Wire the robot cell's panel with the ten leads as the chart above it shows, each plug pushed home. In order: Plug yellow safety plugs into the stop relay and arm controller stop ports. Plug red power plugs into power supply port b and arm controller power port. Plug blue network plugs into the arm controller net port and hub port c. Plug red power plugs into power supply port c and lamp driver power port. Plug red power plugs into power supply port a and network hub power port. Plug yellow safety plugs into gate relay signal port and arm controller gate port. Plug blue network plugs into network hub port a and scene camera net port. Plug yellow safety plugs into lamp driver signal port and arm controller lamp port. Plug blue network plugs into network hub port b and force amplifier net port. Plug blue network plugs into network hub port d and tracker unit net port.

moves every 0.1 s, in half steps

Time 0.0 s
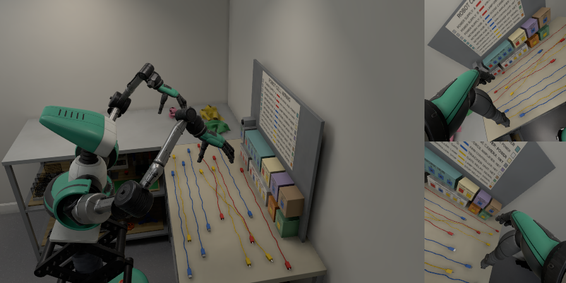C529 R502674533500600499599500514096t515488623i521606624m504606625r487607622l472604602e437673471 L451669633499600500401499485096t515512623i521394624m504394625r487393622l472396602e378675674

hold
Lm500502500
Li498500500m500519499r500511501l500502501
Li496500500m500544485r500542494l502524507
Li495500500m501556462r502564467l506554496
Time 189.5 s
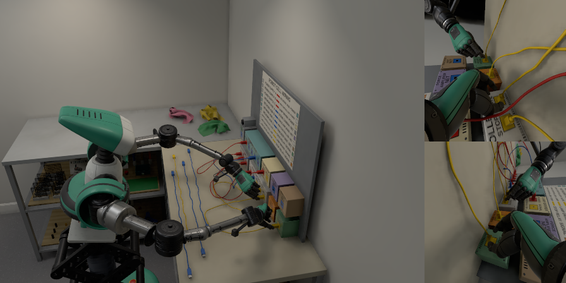C529 R559759537569571513480501598017t515526624i515569625m507546566r490542558l478540553e462710465 L550758586569571514481499598018t515477625i515430626m506457574r490460566l478461559e442706642

R433434487l501498504e464454442 L431434485
R433422487t500500501m499501503r500500502l501500504e459454445 L431422485
R438414489m500500502e460462454 L437414487
R448412492m500500502r500500502e467464466 L447410490
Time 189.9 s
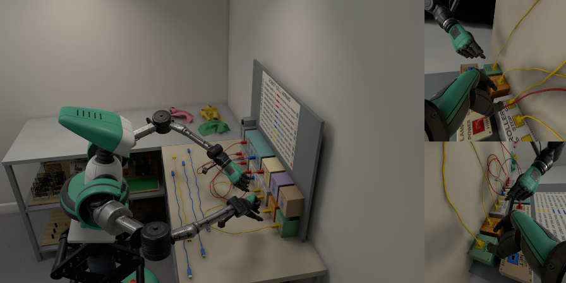C529 R546743534569571513480501598018t515524624i515570626m506544571r490541562l479539558e454701453 L536743583569571514481499598017t515476625i515430626m506457574r490460566l478461560e435689650

R458408493m500500502r500500502l500500502 L457408491
R466420494m500500502r500500502l500500501 L466420494
R477436495r500500502 L477436495
R488460498 L487460496
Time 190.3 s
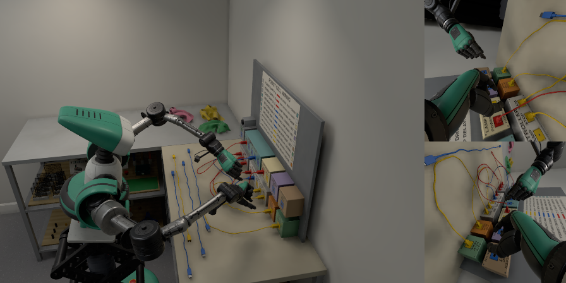C529 R538727533569571513480501598017t515525625i515570626m507544574r490541565l479539560e449696449 L529727582568572514481499598017t515476625i515430626m506457574r490460566l478461560e429681653

R496480501r500499501 L494478498
R497494501
hold
L500498500
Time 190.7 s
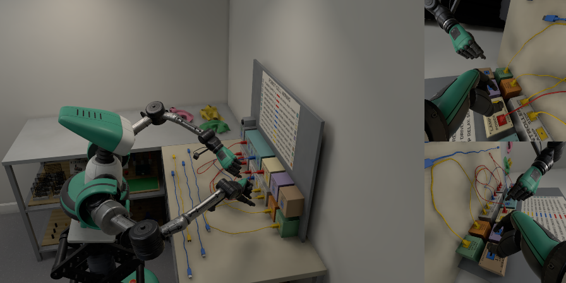C529 R538724533569572513480501598017t515525625i515570626m507543574r490540566l479539560e449695449 L528724582568572514481499598017t515476625i515430626m506457574r490460566l478461560e429680653

hold
hold
B499505500
B496514500
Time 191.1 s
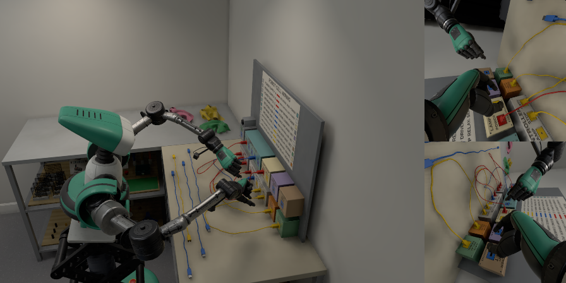C529 R538725533568572513480501598017t515525625i515570626m507543574r490540566l479539560e449695450 L528724582568572514481499598017t515476625i515430626m506457574r490460566l478461560e428680654

B493524500
R495494509 B490532500
B488541500
B487547500
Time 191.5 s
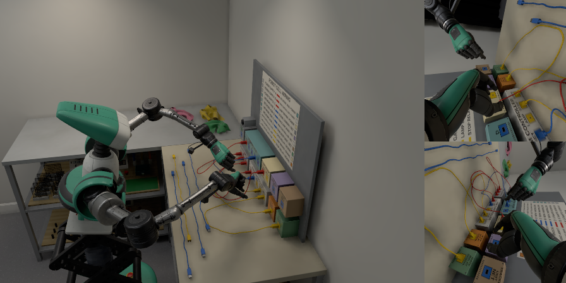C529 R530724547569572513480501598017t515525625i515570626m507543574r490540566l479539560e442695461 L520724596568572514481499598017t515476625i515430626m506457574r490460566l478461560e422680665

B486552500
B484555500
B483556500
B484555500
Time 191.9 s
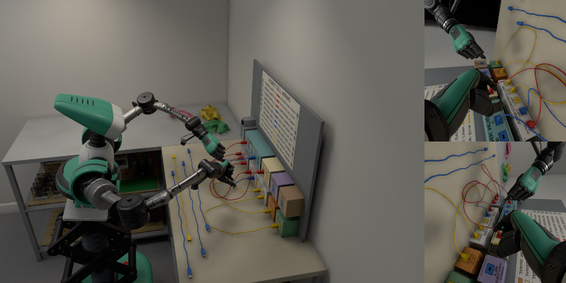C529 R517724571569572513480502598017t515525625i515570626m507543574r490540566l479539560e429695487 L508724620568572514481499598017t515476625i515430626m506457574r490460566l478461560e409680691

B485552500
B487547499
B489540500
B491533500
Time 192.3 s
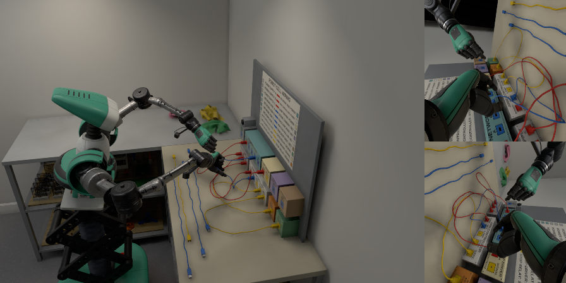C529 R510724586569572513480502598017t515525625i515570626m507543574r490540566l479539560e422695500 L500724635568572514481499598017t515476625i515430626m506457574r490460566l478461560e402680704

B493524500
B496514500
hold
hold
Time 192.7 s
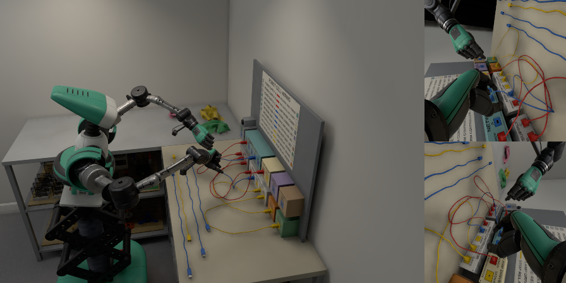C529 R507724591569572513480502598017t515525625i515570626m507543574r490540566l479539560e419695506 L498724639568572514481499598017t515476625i515430626m506457574r490460566l478461560e399680711

hold
hold
hold
R497498501
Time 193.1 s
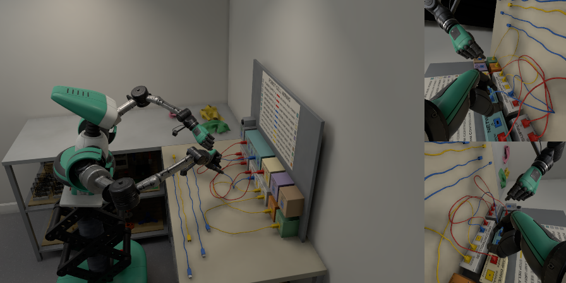C529 R508724590569572513480502598017t515525625i515570626m507543574r490540566l479539560e419695506 L498724639568572514481499598017t515476625i515430626m506457574r490460566l478461560e399680710

hold
hold
R499500497500502500500 L499500502500498500500
R497500497500504500500 L496498507500496500500
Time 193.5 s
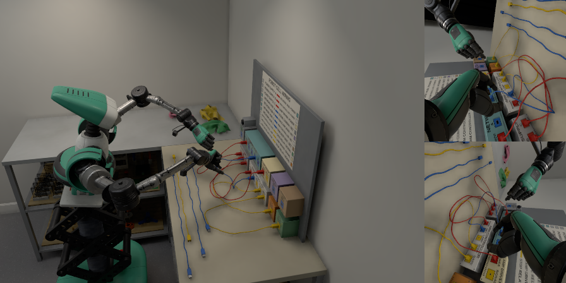C529 R508725590569572512481501598017t515525625i515570626m507543574r490540566l479539560e419695506 L498724639568572515480499598017t515476625i515430626m506457574r490460566l478461560e399680710

R493502489500512500500 L488498519500488500500
R490506478500520500500 L482500532500480500500
R487510469500528500500 L475500545500470500500
R485512462500532500500 L471500554500464500500
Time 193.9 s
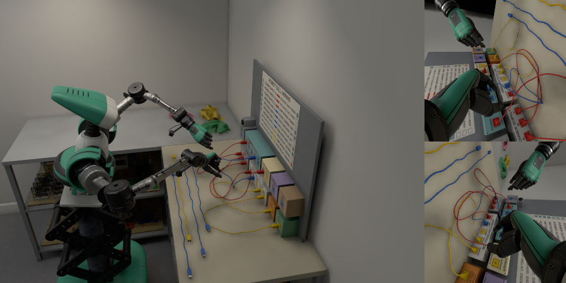C529 R506726584570572501497501600017t515525625i515570626m507543574r490540566l479539560e415695503 L494724647565572526464499593017t515476625i515430626m506457574r490460566l478461560e394676713

R485514462500534500500 L469500557501462498500e465476518
R485516462500536500500 L469504559500460500500e469484518
R485518462500536500500 L469506559500460500500e474490515
R485518460500536500500 L471508560500460500500e479496514
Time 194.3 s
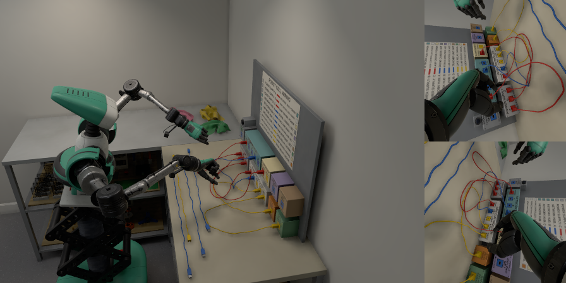C529 R503730575568571484522501598017t515525625i515570626m507543574r490540566l479539560e409696498 L487726660556571543440500580017t515476625i515430626m506457574r490460566l478461560e388673717

R487520462500536500500 L471510560500462500500e481500515
R489520463500538500500 L471512560500462500500e484500512
R489522463500538500500 L473514561502460501500
R486524464498536499500 L473516559502460501500
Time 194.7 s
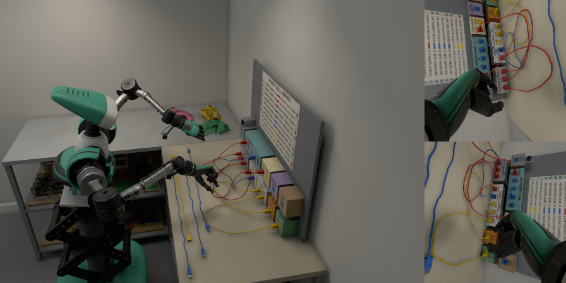C529 R500734567562571467547501588017t515525625i515570626m507543574r490540566l479539560e407698496 L481728673542571557420500560017t515476625i515430626m506457574r490460566l478461560e384673720

R488526465500536500500 L472520556499460502500
R488526465500536500500 L472522556499460502500
R489528467500536500500 L474524557502462501500e497500501
R489530469498536499500e509498505 L476528557502462501500e501504503
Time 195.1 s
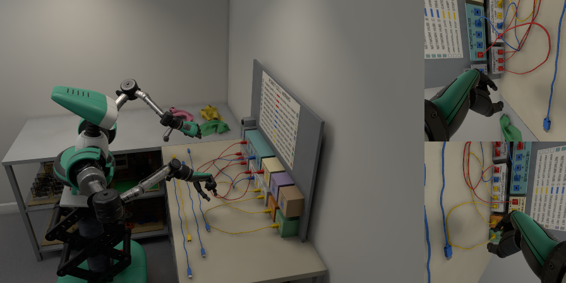C529 R497740559551571452568500573017t515525625i515570626m507543574r490540566l479539560e406700496 L474733686525571566406500535017t515476625i515430626m506457574r490460566l478461560e382674722

R491532470498538499500e512496508 L476532555502460501500e508524509
R493530470501538498500e515496511 L477536554500460500500
R494538473500536500500 L478542552500460500500
R493538475500536500500 L480544550500462500500
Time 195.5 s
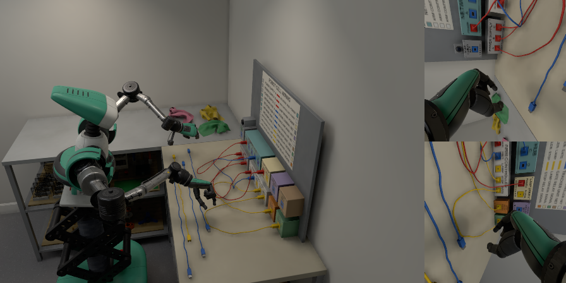C529 R495747552537571440585500553017t515525625i515570626m507543574r490540566l479539560e409699498 L469741697505571570400500507017t515476625i515430626m506457574r490460566l478461560e384678723

R493546475500534500500 L479556546502462501500e520538504
R495548477500532500500 L482564545502464501500e522546505
R495554482497526501500 L484574537500472500500
R496554486497518501500 L489572530500482500500
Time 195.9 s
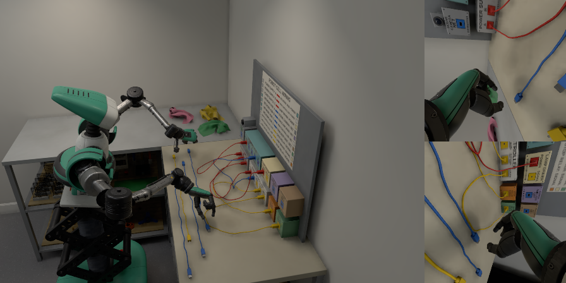C529 R494758548524571433594500534017t515525625i515570626m507543574r490540566l479539560e414701501 L465755706489571570401500485017t515476625i515430626m506457574r490460566l478461560e387686724

R497546489500510500500 L490566520502490501500e512536502
R498536493 L492554512e506540506
R499524497 L496536505e502532507
R498512499 L499516504e501516503
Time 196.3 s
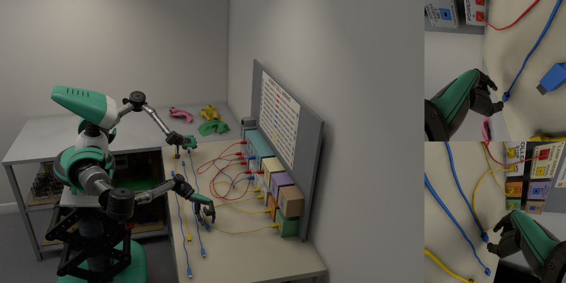C529 R493765546522571433595500531017t515525625i515570626m507543574r490540566l479539560e416703502 L464764708487570570402500482017t515476625i515430626m506457574r490460566l478461560e389694724

L499506502e499506502
Le501496498
hold
L498500499
